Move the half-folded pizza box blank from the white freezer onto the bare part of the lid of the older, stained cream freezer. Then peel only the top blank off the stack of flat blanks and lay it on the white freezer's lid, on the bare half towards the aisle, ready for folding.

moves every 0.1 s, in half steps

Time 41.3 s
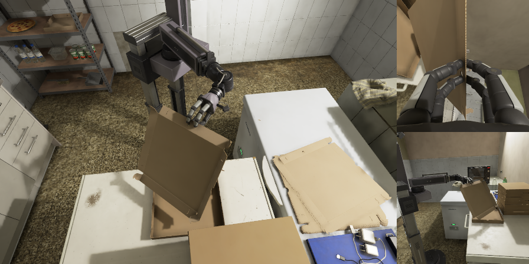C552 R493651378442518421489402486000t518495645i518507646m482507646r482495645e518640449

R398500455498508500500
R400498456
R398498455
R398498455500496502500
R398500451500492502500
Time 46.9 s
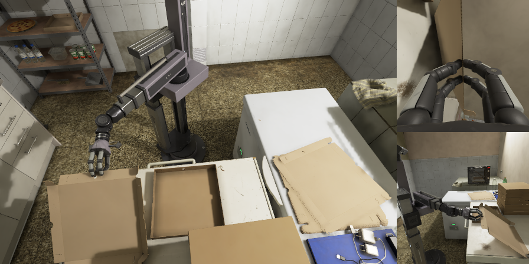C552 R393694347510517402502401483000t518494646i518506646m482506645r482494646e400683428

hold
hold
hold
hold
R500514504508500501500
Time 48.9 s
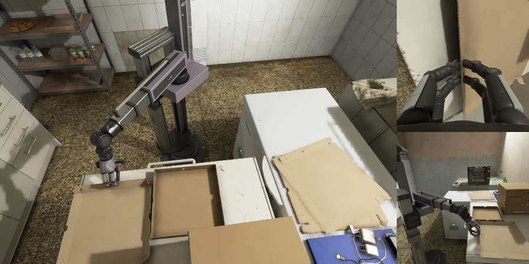C552 R392738354505588453509452413000t518493646i518505645m482506645r482494646e401684406

R500508502508500501500t500503499i500495498m500495498r500504499
Rt500499500i500501500m500501500r500499500
Rt500499500i500501500m500501500
Rt500498499i500502499m500501499r500498499
Rt500498499i500502499m500502499r500498499
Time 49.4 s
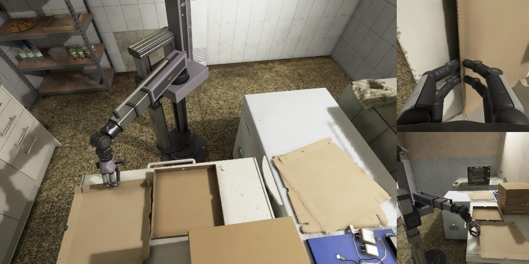C552 R392739354505589455509454411001t518491646i518508645m482508645r482491646e401684405

Rt500494500i500506500m500506500r500493500
Rt500494500i500507501m500507501r500493500
hold
Rt500498500i500504501m500504501r500498500
hold
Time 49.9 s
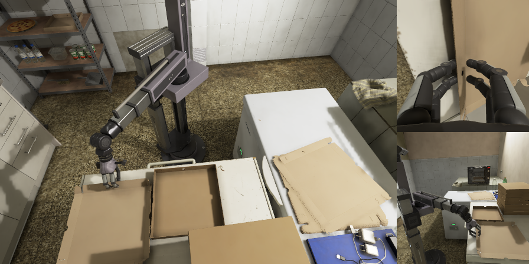C552 R392739354505589455509454411015t518484646i518515646m482515646r482484646e401684404

hold
hold
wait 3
R498496500496500500500t500493500i500507500m500507500r500494500
R498492500492500499500t500488500i500512500m500512500r500488500
R500488500488500499500
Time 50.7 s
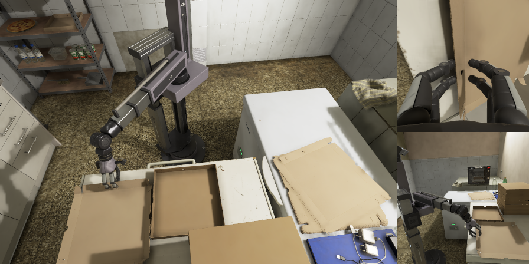C552 R392738354505588452509452413026t518478646i518521646m482521646r482479646e401684406

R500486502486500499500
R500482504484500498500
R499480508482500498500
R499476514480500498500i500501500m500501500
R498474520480500498500
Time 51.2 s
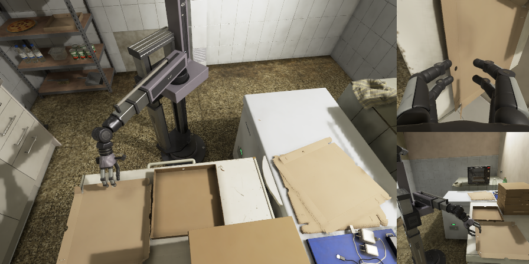C552 R392733356506579439508439421039t518472646i518528646m482528646r482472646e400684415

R497478532484500498500
R496482544486500499500
R495488554
R494494560496500500500
R495496548
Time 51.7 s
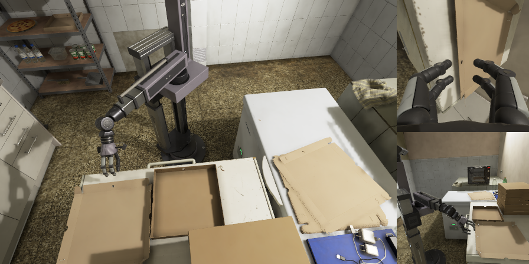C552 R391728368507572431508431428040t518472646i518528646m482528646r482472646e400684431

R497498532
R498500516
R500502504
hold
hold
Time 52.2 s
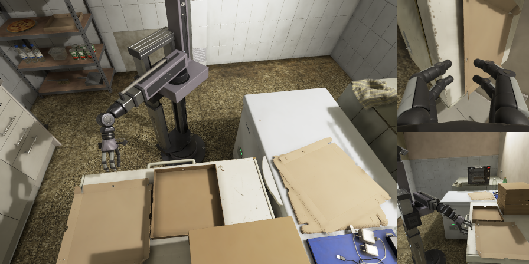C552 R390728372507572431508431428040t518472646i518528646m482528646r482472646e400684435

R521496494496498498500t500502500i500498500m500498500r500502500
R547490489492496497500t500507500i500492500m500492500r500508500
R572486483488494499500t500501500i500497500m500497500r500503500
R589482479486492499500t500509498i500486496m500486496r500514496
R601480478488492499500t500503500i500497500m500497500r500503500
